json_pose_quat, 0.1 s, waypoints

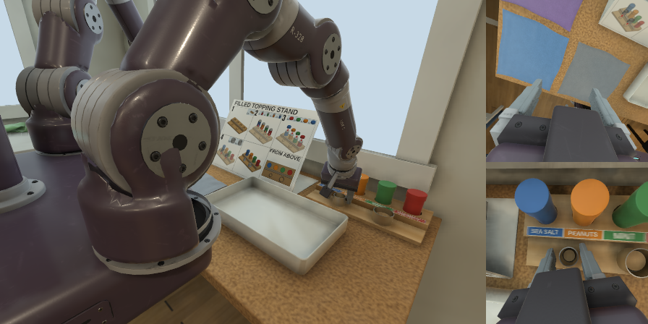R 624 -172 39, 48 11 -87, 23 -97 0, 48. L 361 433 246, 8 2 -100, 18 -98 0, 94. Base. Camera -31 -401 393, 67 65 -37, 70 -71 2
{"right": {"position": [0.624, -0.172, 0.039], "rotation": [0.028, -0.960, -0.114, -0.254], "gripper": 0.048}, "left": {"position": [0.361, 0.433, 0.246], "rotation": [0.005, -0.995, -0.089, -0.042], "gripper": 0.094}, "base": [0.000, 0.000, 0.000]}

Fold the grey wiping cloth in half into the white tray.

{"right": {"position": [0.621, -0.172, 0.046], "rotation": [0.031, -0.960, -0.114, -0.254]}, "left": {"position": [0.361, 0.432, 0.246], "rotation": [0.007, -0.996, -0.085, -0.039]}}
